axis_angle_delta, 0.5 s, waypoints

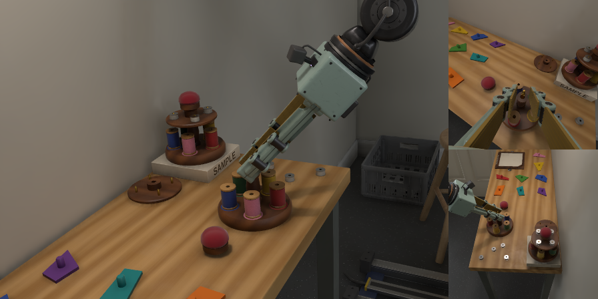R 764 -571 103, 27 -63 -73, -92 -39 0, 32. Camera 1490 -179 487, -78 -48 -39, -49 87 -9

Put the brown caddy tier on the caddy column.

position: -0.1 -7.2 3.3; rotation: -0.39 0.34 0.86 0.7; gripper: 4.2
